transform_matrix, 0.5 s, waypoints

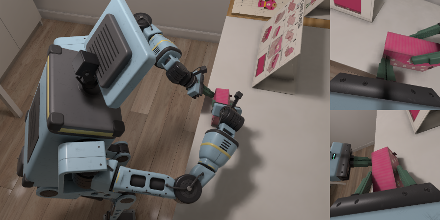R 630 15 849, 10 77 -63, 91 -32 -25, 67. L 603 94 824, 68 -22 -70, -33 -94 -3, 1. Base. Camera 322 -755 2050, 4 56 -83, 98 -19 -8
right matrix: 0.395 0.913 0.101 0.630 0.549 -0.323 0.771 0.015 0.737 -0.249 -0.629 0.849; gripper: 0.067
left matrix: 0.658 -0.327 0.678 0.603 -0.247 -0.945 -0.216 0.094 0.711 -0.025 -0.702 0.824; gripper: 0.001
base: 0.000 0.000 0.000

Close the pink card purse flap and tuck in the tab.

right matrix: 0.394 0.914 0.096 0.630 0.552 -0.319 0.771 0.015 0.735 -0.251 -0.630 0.853; gripper: 0.065
left matrix: 0.658 -0.326 0.679 0.603 -0.246 -0.945 -0.215 0.093 0.712 -0.026 -0.702 0.824; gripper: 0.000
